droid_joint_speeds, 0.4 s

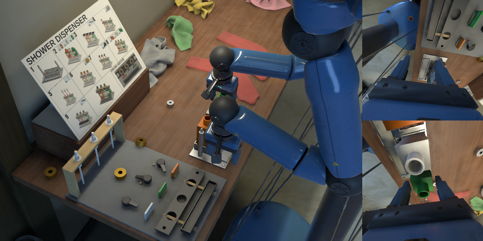R joints -30 -6 107 -14 -108 117, 357 -112 926, 1 -26 -97, 100 1 1, 64. L joints -4 -31 135 13 -102 -82, 240 156 970, 0 -21 -98, 100 1 0, 64. Torso joints 816. Base. Camera -10 925 1910, 32 -63 -71, -89 -46 1

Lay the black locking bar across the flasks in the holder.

[0.01, -0.11, 0.65, -0.09, -0.23, -0.59, 0.32, 0.44, 0.33, -0.59, -0.32, 0.19, -0.53, 0.32, 0.000, 0.000, 0.000, 0.000]
